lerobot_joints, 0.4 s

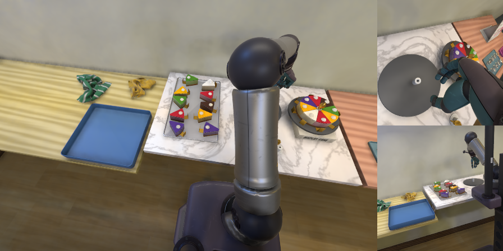R joints -19 42 -46 81 12 48 43, 618 -145 202, -8 15 -99, 46 -87 -17, 34, tips 15 22 124, 24 72 126, 6 71 126, -10 40 66, -21 39 59. Torso joints 728. Base. Camera 11 165 740, 53 8 -85, 15 -99 0
{"j1.pos": -19.5, "j2.pos": 41.8, "j3.pos": -46.1, "j4.pos": 80.8, "j5.pos": 11.6, "j6.pos": 48.5, "j7.pos": 42.6, "grip.pos": 36, "thumb_x.pos": 15.1, "thumb_y.pos": 22.3, "thumb_z.pos": 124.0, "index_x.pos": 23.9, "index_y.pos": 71.8, "index_z.pos": 125.6, "middle_x.pos": 6.5, "middle_y.pos": 71.3, "middle_z.pos": 125.6, "ring_x.pos": -10.1, "ring_y.pos": 40.1, "ring_z.pos": 65.7, "little_x.pos": -21.1, "little_y.pos": 39.3, "little_z.pos": 59.4, "t1.pos": 728.2, "forward.pos": 0.0, "left.pos": 0.0, "turn_left.pos": 0.0}

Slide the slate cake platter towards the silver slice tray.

{"j1.pos": -15.3, "j2.pos": 54.9, "j3.pos": -44.7, "j4.pos": 72.5, "j5.pos": 16.7, "j6.pos": 50.9, "j7.pos": 54.8, "grip.pos": 36, "thumb_x.pos": 15.2, "thumb_y.pos": 21.5, "thumb_z.pos": 124.0, "index_x.pos": 23.8, "index_y.pos": 71.5, "index_z.pos": 124.9, "middle_x.pos": 6.5, "middle_y.pos": 71.4, "middle_z.pos": 124.8, "ring_x.pos": -10.2, "ring_y.pos": 40.1, "ring_z.pos": 66.2, "little_x.pos": -20.7, "little_y.pos": 39.3, "little_z.pos": 59.6, "t1.pos": 728.2, "forward.pos": 0.0, "left.pos": 0.2, "turn_left.pos": 0.0}
